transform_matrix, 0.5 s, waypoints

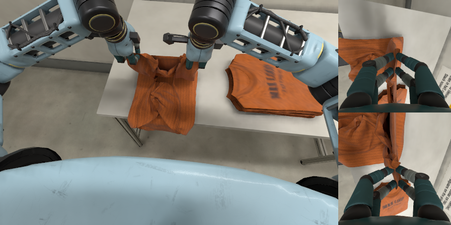R 469 -38 1017, 41 0 -91, 91 0 41, 1, tips 19 -8 129, 19 9 131, -19 14 130, -19 -2 130. L 468 164 1018, 41 0 -91, 91 0 41, 0, tips 19 9 132, 19 -7 132, -19 -9 131, -19 7 132. Base. Head 6 66. Camera 107 8 1390, 41 4 -91, 10 -99 0
right matrix: -0.001 0.912 0.411 0.469 1.000 0.000 0.002 -0.038 0.002 0.411 -0.912 1.017; gripper: 0.001; thumb: 0.019 -0.008 0.129; index: 0.019 0.009 0.131; middle: -0.019 0.014 0.130; ring: -0.019 -0.002 0.130
left matrix: -0.004 0.911 0.413 0.468 1.000 0.003 0.003 0.164 0.001 0.413 -0.911 1.018; gripper: 0.000; thumb: 0.019 0.009 0.132; index: 0.019 -0.007 0.132; middle: -0.019 -0.009 0.131; ring: -0.019 0.007 0.132
base: 0.000 0.000 0.000
head: 0.101 1.151

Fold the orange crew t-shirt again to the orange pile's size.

right matrix: 0.000 0.913 0.407 0.473 1.000 -0.001 0.003 -0.038 0.003 0.407 -0.913 1.015; gripper: 0.000; thumb: 0.019 0.009 0.120; index: 0.019 -0.022 0.111; middle: -0.019 -0.015 0.114; ring: -0.019 0.025 0.111
left matrix: -0.004 0.912 0.410 0.472 1.000 0.002 0.003 0.164 0.002 0.410 -0.912 1.016; thumb: 0.019 -0.014 0.119; index: 0.019 0.026 0.109; middle: -0.019 0.021 0.111; ring: -0.019 -0.026 0.110
base: -0.012 0.000 0.002
head: 0.101 1.150
